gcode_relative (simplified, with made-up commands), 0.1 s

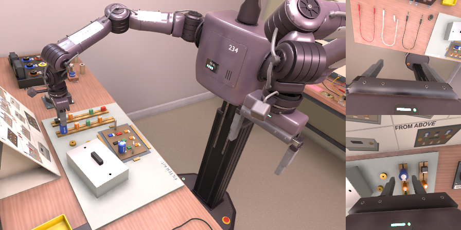R 588 -379 92, 0 0 -100, -12 -99 0, 46. L 433 341 429, 0 0 -100, 0 -100 0, 110. Base. Camera 870 486 789, -59 -55 -59, -74 65 14

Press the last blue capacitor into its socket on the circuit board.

T1 G91 G1 X0.5 Y-0.1 Z-2.5
